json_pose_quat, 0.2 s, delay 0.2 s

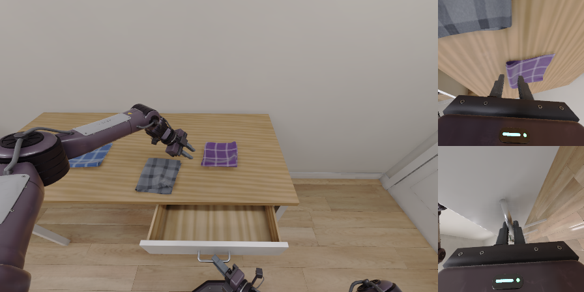R 271 14 719, 68 71 -18, -25 0 -97, 10. L 650 128 917, 12 -52 -84, 95 -19 26, 29. Base. Head 0 45. Camera 138 1 1482, 70 0 -71, 0 -100 0
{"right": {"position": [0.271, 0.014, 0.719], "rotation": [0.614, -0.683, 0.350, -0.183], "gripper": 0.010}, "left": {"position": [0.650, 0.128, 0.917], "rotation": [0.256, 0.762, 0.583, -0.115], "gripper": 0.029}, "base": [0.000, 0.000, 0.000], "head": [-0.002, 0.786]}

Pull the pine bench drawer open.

{"right": {"position": [0.217, 0.014, 0.719], "rotation": [0.614, -0.685, 0.350, -0.178], "gripper": 0.000}, "left": {"position": [0.649, 0.128, 0.917]}, "head": [-0.001, 0.786]}
